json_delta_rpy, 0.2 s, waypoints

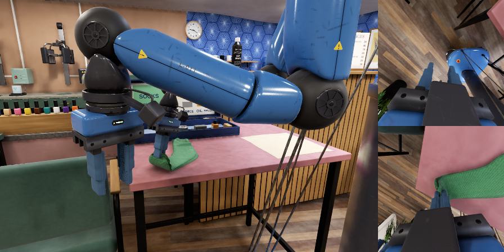R 456 71 55, 6 27 -96, -22 -93 -28, 4. L 336 364 132, 8 -2 -100, -24 -97 0, 38. Base. Camera 67 591 309, 46 -85 -25, -88 -48 0

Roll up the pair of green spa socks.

{"right": {"position": {"x": -7.3, "y": -29.6, "z": 6.7}, "rotation": {"roll": 12.6, "pitch": -3.2, "yaw": -0.3}, "grip": 0.00}, "left": {"position": {"x": 0.3, "y": 0.3, "z": -0.4}}, "base": {"forward": -0.1, "left": 0.1, "turn_left": 0.0}}
